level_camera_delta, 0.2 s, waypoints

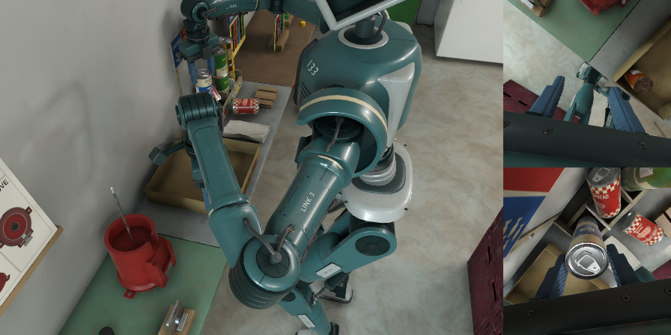R -171 701 1099, -1 100 0, 77 1 64, 53. L -109 647 575, -1 100 0, -17 0 99, 61. Base. Camera 1692, -2 71 70, 100 3 0

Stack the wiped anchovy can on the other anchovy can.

R500500500500500500515 L500500500 B500500500
